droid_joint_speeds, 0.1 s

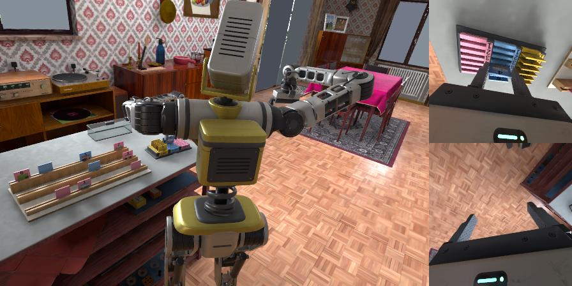R joints -12 115 19 116 -65 85 -149, 350 -356 270, 0 0 -100, 0 100 0, 110. L joints 72 17 -76 61 69 -96 74, 540 130 67, -6 11 -99, -52 85 12, 47. Torso joints 416. Base. Camera -728 207 684, 87 -21 -44, -19 -98 10

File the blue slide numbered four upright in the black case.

[0.00, 0.00, 0.00, 0.00, 0.00, 0.00, 0.00, 0.00, -0.10, 0.15, 0.08, 0.18, 0.02, 0.16, 0.01, 0.61, 0.000, 0.000, 0.000, 0.00]
